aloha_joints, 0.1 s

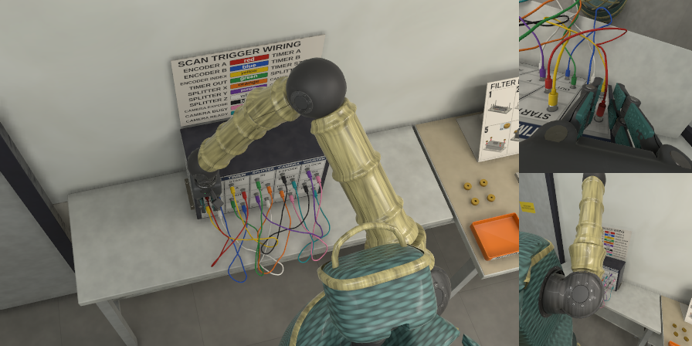R joints 138 0 18 115 -29 -27 68, 655 -76 206, 2 -2 -100, 47 88 -1, 21. Torso joints 787. Base. Camera 11 340 1729, 36 -34 -87, -65 -76 3
[2.412, 0.000, 0.311, 2.003, -0.511, -0.473, 1.188, 0.19, 0.787, 0.000, 0.000, 0.000]

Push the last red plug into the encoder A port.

[2.419, -0.002, 0.312, 2.008, -0.510, -0.473, 1.191, 0.19, 0.787, 0.000, 0.000, 0.000]
